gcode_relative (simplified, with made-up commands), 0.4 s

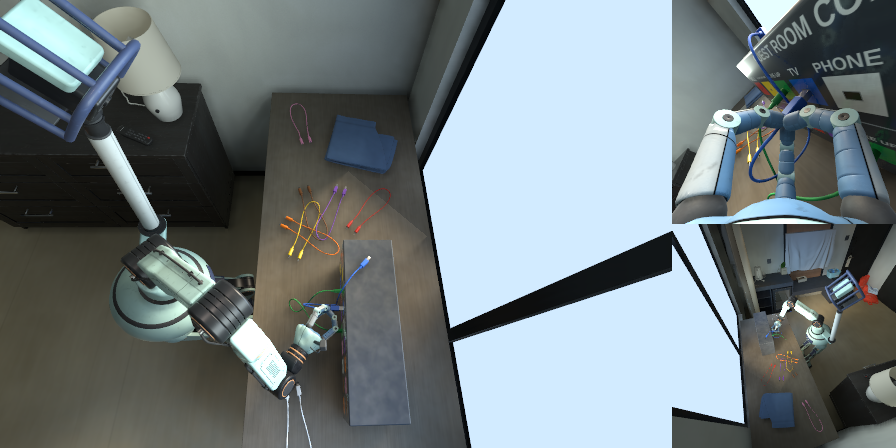R 442 -201 167, 71 70 -8, 23 -33 -92, 1, tips 0 -7 134, 7 4 130, -6 8 135. Base. Camera 369 -411 1208, 13 43 -89, 98 -20 5

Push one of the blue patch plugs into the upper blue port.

G91 G1 X7.0 Y-1.1 Z0.3 A0.0 B0.0 C0.0 S0.0
M100 (thumb) 0.0 0.8 -0.9
M100 (middle) 2.7 -1.3 -1.9
M100 (base) -0.3 0.2 0.0
